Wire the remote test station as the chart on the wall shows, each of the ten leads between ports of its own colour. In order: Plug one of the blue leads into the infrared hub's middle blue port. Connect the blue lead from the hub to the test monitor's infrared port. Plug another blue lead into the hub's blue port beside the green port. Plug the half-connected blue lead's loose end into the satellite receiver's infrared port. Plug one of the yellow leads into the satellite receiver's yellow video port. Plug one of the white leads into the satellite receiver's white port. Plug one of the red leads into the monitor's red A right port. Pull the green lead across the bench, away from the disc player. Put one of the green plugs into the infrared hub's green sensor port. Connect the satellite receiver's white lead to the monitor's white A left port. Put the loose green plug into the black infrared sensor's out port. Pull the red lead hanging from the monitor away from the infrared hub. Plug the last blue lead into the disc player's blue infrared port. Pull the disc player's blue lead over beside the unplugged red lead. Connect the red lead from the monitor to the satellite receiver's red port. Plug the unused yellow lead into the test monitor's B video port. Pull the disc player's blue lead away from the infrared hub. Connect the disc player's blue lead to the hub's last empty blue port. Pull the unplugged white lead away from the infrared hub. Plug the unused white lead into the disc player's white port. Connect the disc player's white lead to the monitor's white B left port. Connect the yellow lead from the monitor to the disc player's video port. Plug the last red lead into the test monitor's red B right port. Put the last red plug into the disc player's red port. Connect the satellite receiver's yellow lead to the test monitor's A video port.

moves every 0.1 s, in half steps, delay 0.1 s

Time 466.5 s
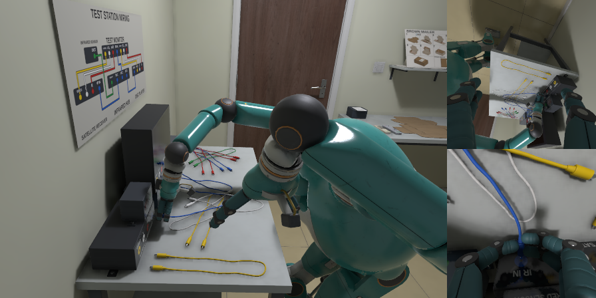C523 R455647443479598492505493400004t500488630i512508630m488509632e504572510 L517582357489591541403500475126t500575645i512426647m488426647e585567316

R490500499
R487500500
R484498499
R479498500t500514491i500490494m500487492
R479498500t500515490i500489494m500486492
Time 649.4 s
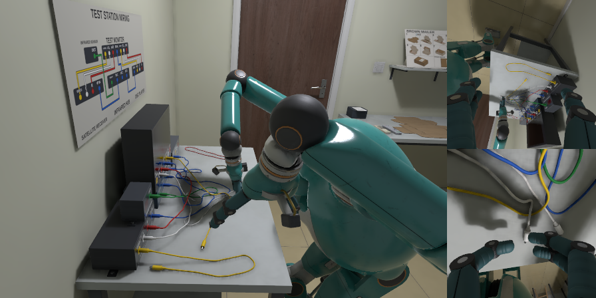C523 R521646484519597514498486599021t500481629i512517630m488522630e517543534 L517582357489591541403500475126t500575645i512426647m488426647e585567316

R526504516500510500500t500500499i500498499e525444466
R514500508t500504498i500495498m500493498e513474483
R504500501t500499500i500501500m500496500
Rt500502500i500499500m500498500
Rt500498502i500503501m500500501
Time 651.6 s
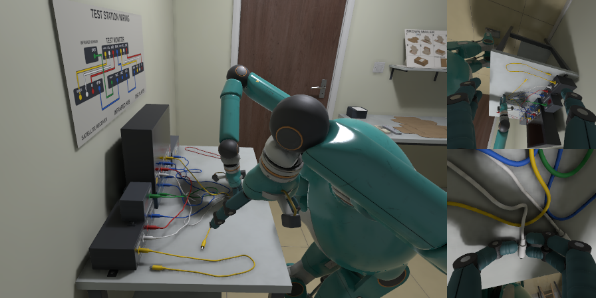C523 R520656487521597513501487599009t500486628i512514630m488513631e516543529 L517582357489591541403500475126t500575645i512426647m488426647e585567316

Rt500497501i500495500m500500499
Rm500501499
Rt500501500i500499500m500497499
Rt500506498i500497498m500493497
Rt500511495i500494497m500490495
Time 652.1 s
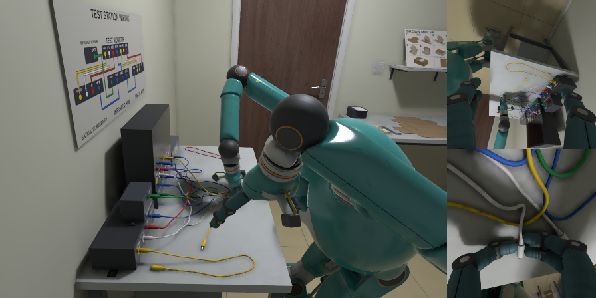C523 R520656487520597513501486599007t500486628i512510630m488511630e516543529 L517582357489591541403500475126t500575645i512426647m488426647e585567316

Rt500511495i500491496m500489495
R501502502m500489495
R501492504
R501478502t500511494i500492496
R500466500t500509495i500494497m500491495
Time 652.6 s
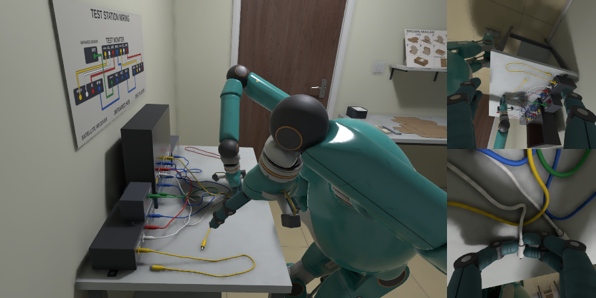C523 R520655487521597513501486599004t500488628i512509629m488509631e516543529 L517582357489591541403500475126t500575645i512426647m488426647e585567316

R501470498t500508496i500494498
R500484500
R500496500i500494497
hold
hold
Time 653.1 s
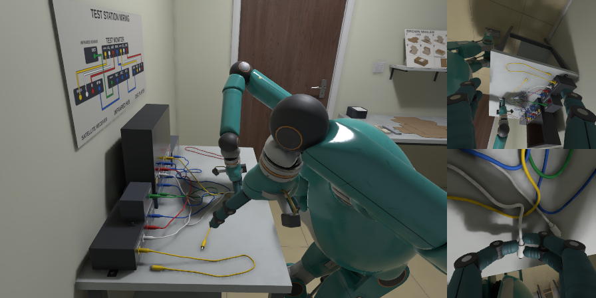C523 R520649487521597513501486599004t500488629i512509630m488509631e518540531 L517582357489591541403500475126t500575645i512426647m488426647e585567316

hold
R498482508500492500500
R494462519498482499500
R487452536499470498500e525496562
R479452556499456498500e526518585
R472462577498442499500t500509495i500493496m500490495e534528594
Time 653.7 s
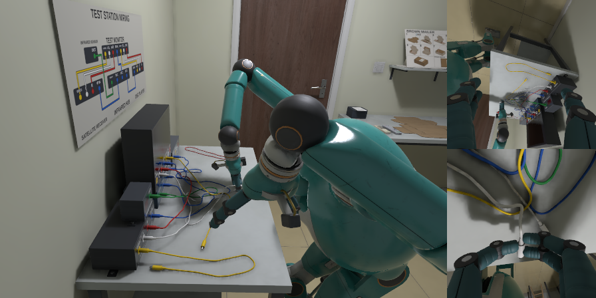C523 R519642492519597515488487598004t500488629i512509630m488509631e522538539 L517582357489591541403500475126t500575645i512426647m488426647e585567316

R468474593500432500500t500511494i500492496e542534596
R467484596500426500500t500512493i500491495m500488494e549530588
R467490596499420498500m500488493e555522575
R468492591499418498500t500513492i500491495e558532576
R470490587501418498500m500487493e563540573
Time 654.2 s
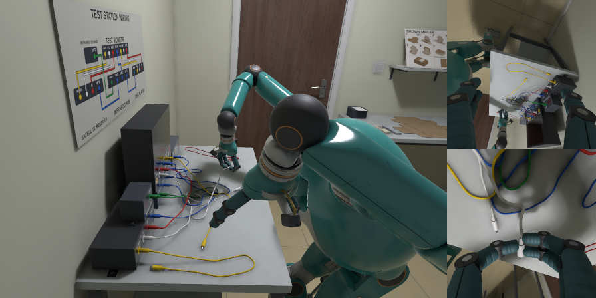C523 R509635517507597523430488571004t500488629i512509630m488509631e535546564 L517581357489591541403500475126t500575645i512426647m488426647e585567316

R470490585501418498500e570534565
R469490583501418498500e571530555
R464494579501418498500e566528545
R460504576499418498500e562528537
R457512575501420498500
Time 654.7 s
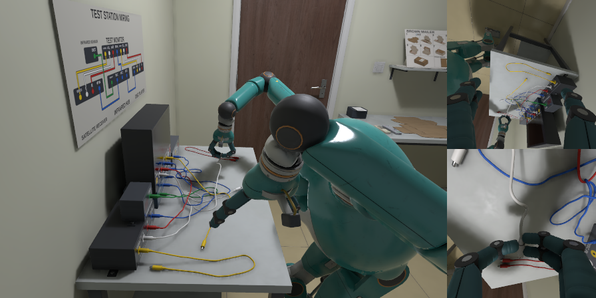C523 R500633540490597521401490501004t500488629i512509630m488509632e554556581 L517581357489591541403500475126t500575645i512426647m488426647e586567316

R453514573501418498500
R450516575501418498500
R450518577500418500500
R450518577500420500500
R450516577502424501500
